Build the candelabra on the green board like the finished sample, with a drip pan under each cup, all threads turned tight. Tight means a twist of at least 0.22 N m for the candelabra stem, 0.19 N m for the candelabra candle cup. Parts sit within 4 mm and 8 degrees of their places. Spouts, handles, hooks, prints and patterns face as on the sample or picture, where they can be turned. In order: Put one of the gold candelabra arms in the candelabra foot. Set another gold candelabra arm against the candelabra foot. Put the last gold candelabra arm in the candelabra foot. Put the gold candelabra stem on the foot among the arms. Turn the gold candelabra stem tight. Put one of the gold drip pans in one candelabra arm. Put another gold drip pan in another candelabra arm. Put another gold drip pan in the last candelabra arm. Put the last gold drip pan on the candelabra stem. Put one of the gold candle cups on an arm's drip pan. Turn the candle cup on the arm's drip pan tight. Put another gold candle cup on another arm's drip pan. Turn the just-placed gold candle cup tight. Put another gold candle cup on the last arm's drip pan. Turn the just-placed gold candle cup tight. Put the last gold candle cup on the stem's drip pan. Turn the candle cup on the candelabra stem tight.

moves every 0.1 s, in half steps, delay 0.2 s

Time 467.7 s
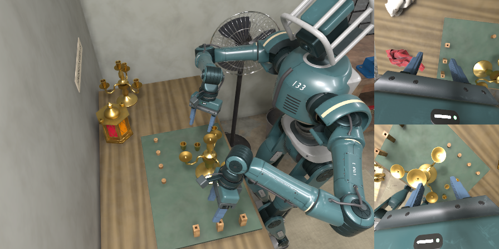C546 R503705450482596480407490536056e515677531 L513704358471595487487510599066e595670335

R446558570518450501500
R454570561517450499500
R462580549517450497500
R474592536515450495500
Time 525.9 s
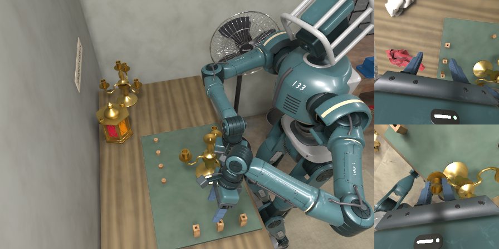C546 R532727417499600501409499542026e521677490 L513704358470595487487510599066e595670335

R501500501499612501500
R500500500499612501500
R500500500499612501500
R500500500499612501500
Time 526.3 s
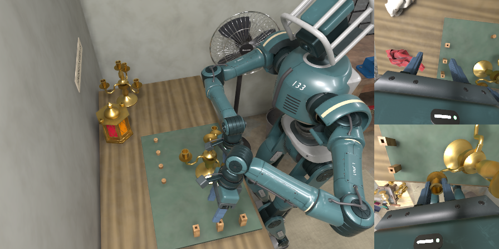C546 R532727417499600501470499595026e521679490 L513704358471595487487510599066e595670335

R501500499499610501500
R501500499499610501500
R501500499499604501500
R501500499500566500500
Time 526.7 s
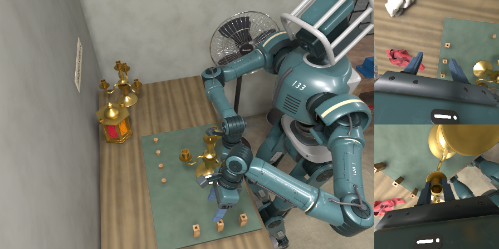C546 R532727417499600501540499592026e522681490 L513704358471595487487510599066e595670335

R501500499500524500500
hold
hold
R501500499500500500513
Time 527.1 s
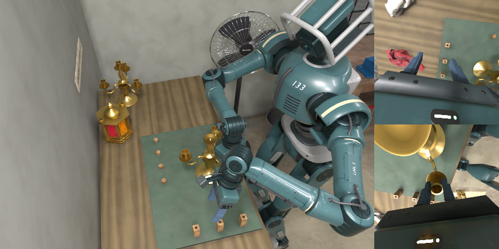C546 R532727417499600502580500561026e522682490 L513704358471595487487510599066e595670335

hold
hold
hold
R500500500500492500500
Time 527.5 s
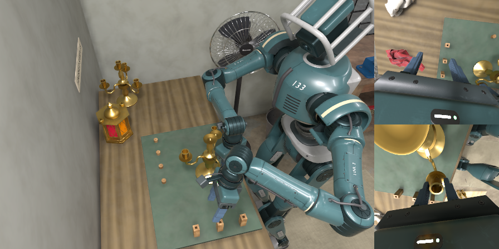C546 R532727417499600502580500560039e522682490 L513704358470595487487510599066e595670335

R500500500500454500500
R500500500501412499500e499496501
R499500501501392499500
R500500500501390499500
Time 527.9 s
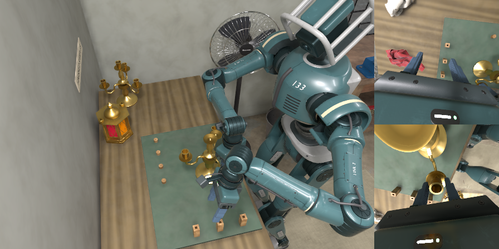C546 R532727417499600501570500571039e522682490 L513704358470595487487510599066e595670335

R500500500501388499500
R500500500501388499500
R499500501501388499500
R500500500501388499500
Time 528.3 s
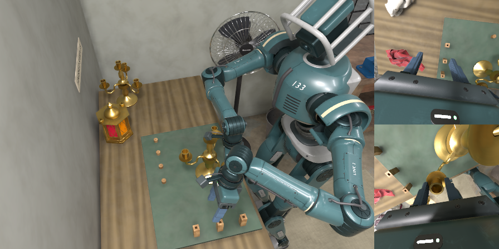C546 R532727417499600501486498599039e521679490 L513704358470595487487510599066e595670335

R500500500501388499500
R500500500501390499500
R500500500501390499500
R500500500501388499500
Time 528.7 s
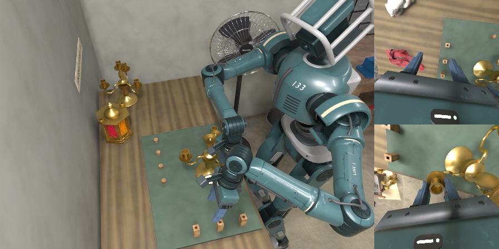C546 R532727417499600502417499556039e521676490 L513704358470595487487510599066e595670335

R500500500501388499500e500498500
R500500500501388499500
R500500500501390499500
R500500500501390499500
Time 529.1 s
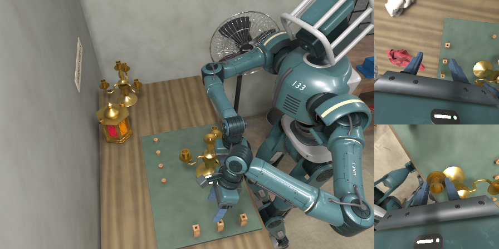C546 R532727417499600502401500487039e521675490 L513704358470595487487510599066e595670335

R500500500501388499500
R500500500501388499500
R499500501501388499500
R499500501501388499500
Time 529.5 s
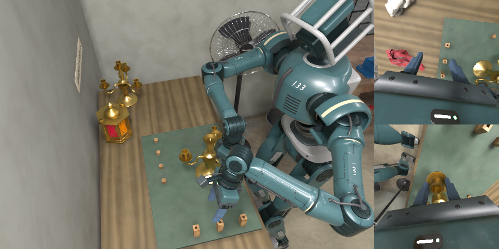C546 R532727417499600502442501418039e521674490 L513704358470595487487510599066e595670335

R500500500501388499500
R500500500501388499500
R500500500501388499500e500502500
R500500500501390499500
